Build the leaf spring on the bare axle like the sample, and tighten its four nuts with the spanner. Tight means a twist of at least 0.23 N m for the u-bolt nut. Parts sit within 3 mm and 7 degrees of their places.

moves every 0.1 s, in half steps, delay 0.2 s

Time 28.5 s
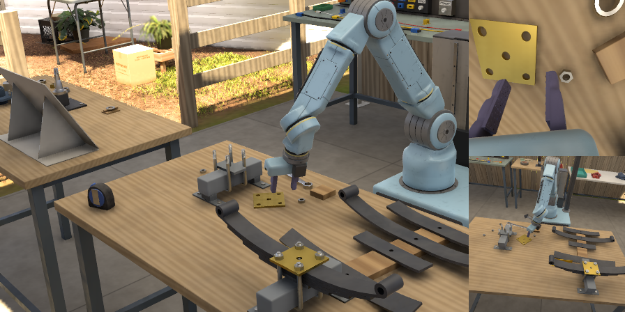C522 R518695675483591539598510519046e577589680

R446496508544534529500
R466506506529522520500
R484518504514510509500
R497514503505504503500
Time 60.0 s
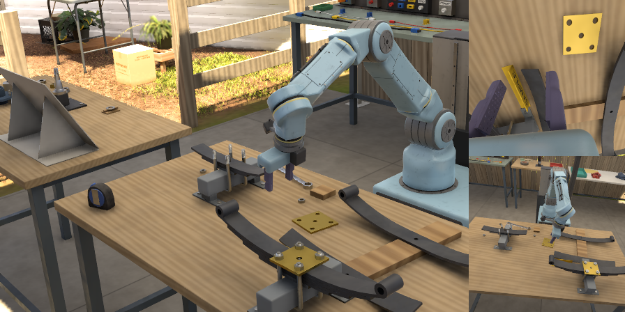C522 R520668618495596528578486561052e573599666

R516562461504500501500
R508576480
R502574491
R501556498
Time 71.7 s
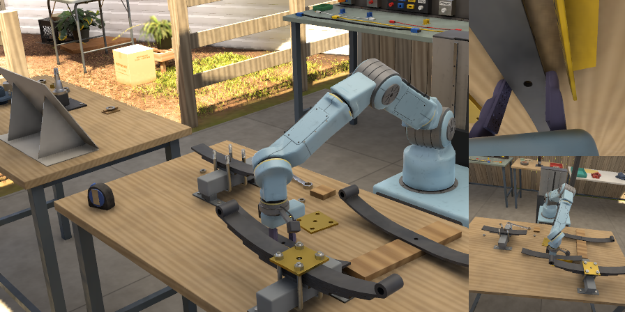C522 R509704611500600500420500440044e573618647

R500452500
R500450500
R500460500
hold
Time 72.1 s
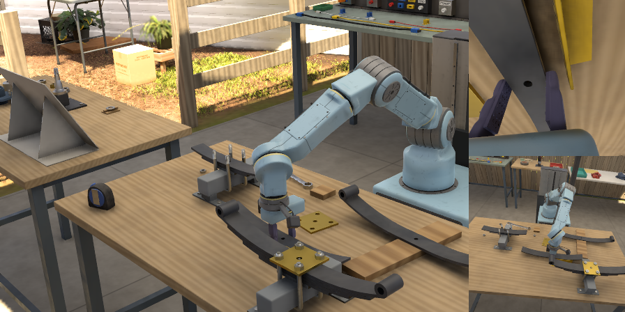C522 R509697610500600499420500440044e575615648

hold
hold
R500494500502500500500
hold
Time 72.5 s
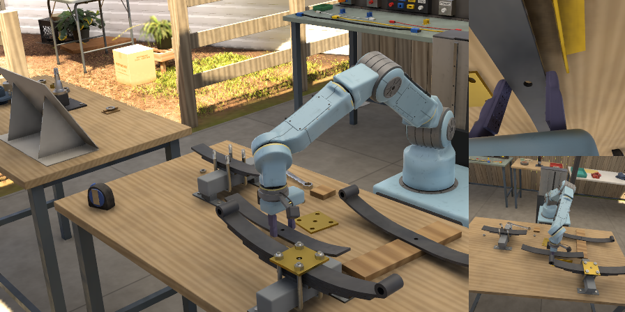C522 R509695610500600499420500440044e575614649

hold
R502470501
R500442502
R501414504
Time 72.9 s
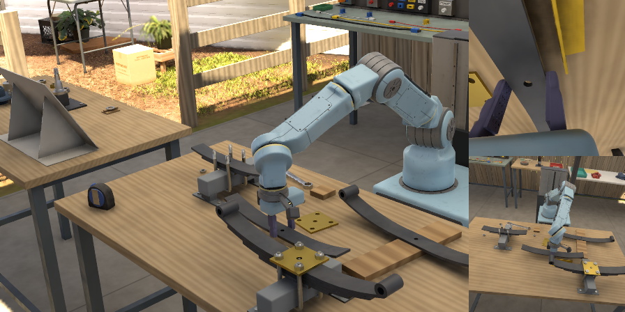C522 R509695610500600500420500440044e575613649

R499404506
R495406515
R488418529
R482436547
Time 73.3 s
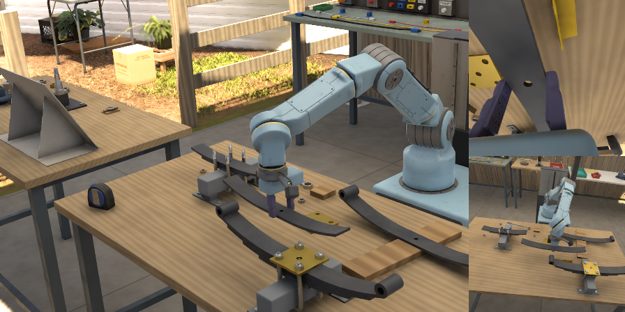C522 R508675612500600500420500439044e577607653

R477452561
R470470577501498498500
R465484590
R463492599
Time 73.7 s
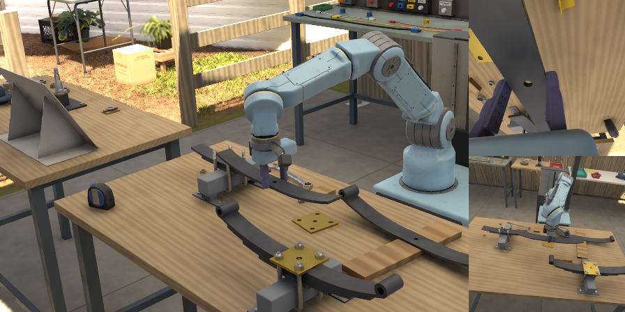C522 R504666622500600500421500439044e576602661

R465492598502500500500
R463494599
R462494601502500500500
R462494601
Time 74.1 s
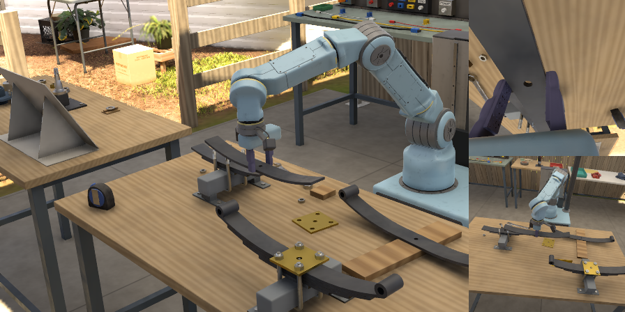C522 R495665646501600500422501438044e572598670

R463494599502500500500
R464494601502498500500
R464494601
R463494599
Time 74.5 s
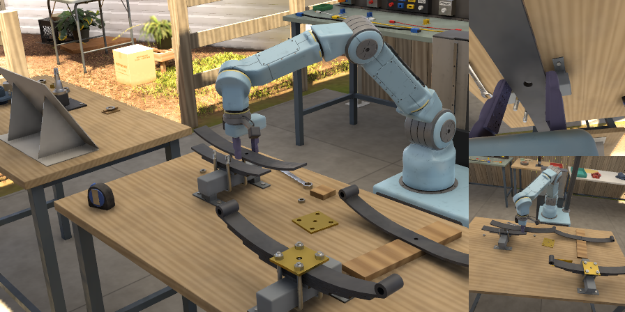C522 R488665665501600500422501437044e566597679

R463496597501500498500
R470502583
R477508561502500500500
R489516533
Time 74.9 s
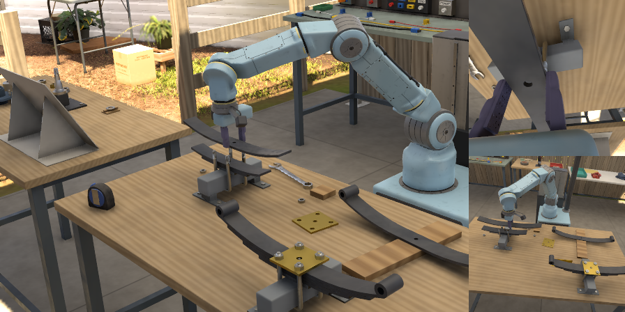C522 R480666689502600500423501436044e559599689

R495518515
R501510504
hold
hold
